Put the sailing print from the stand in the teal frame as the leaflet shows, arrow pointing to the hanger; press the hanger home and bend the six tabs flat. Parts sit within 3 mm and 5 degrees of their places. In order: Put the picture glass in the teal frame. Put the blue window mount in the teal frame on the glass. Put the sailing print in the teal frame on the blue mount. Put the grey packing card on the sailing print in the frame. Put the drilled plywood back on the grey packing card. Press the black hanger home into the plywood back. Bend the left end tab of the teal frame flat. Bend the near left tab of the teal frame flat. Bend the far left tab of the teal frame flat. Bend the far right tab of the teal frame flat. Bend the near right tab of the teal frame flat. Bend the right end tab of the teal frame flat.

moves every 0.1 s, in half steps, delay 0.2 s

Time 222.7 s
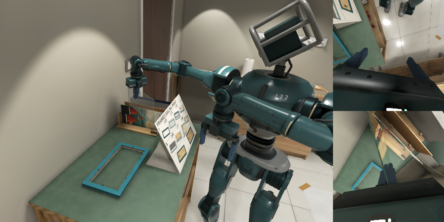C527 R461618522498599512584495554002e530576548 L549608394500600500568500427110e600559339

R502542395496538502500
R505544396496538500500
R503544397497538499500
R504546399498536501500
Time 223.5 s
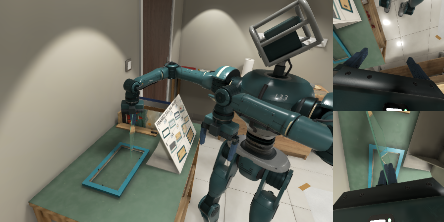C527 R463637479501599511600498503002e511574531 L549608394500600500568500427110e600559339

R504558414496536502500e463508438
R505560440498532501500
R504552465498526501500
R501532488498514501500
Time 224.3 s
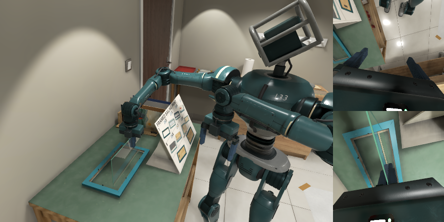C527 R464655458503600509595500469002e500578513 L549608394500600500568500427110e600559339

hold
R504498498497502497500
R506498495493504494500
R509502496492502493500
R508508498494500492500
R506514499497500493500
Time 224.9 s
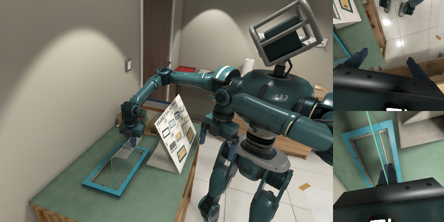C527 R465655458505600507595497468002e500578514 L549608394500600500568500427110e600559339

R502516499497500495500
R501512502498500496500
R500506504498500496500
R501506502499500494500
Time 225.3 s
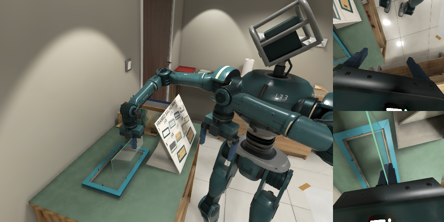C527 R466658457511599504594491468002e500579513 L549608394500600500568500427110e600559339

R497512497501500488540
R492512497500500485540
R489508501495500480540
R487504506492500477540
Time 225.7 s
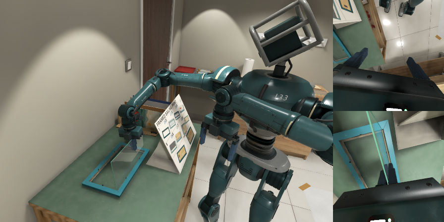C527 R466660458516599504594486467007e499580511 L549608394500600500568500427110e600559339

R486504504491500480540
R488506503494500487540
R492506502498500496540
R492504502501500502540
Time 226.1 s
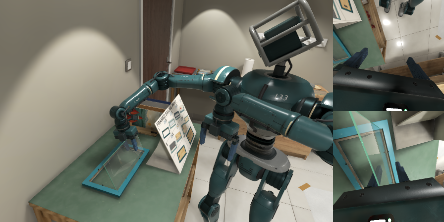C527 R464661458530595500590471468043e498582506 L549608394500600500568500427110e600559339

R490506502502500504540
R487508506503500505540
R487510506
R487510506502500504500
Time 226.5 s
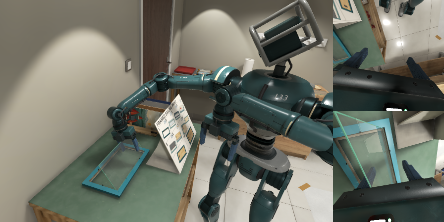C527 R462662459532595499590470468079e497583504 L549608394500600500568500427110e600559339

R486512504503500505500
R488514503
R488516503502500504500
R488518503500500504500
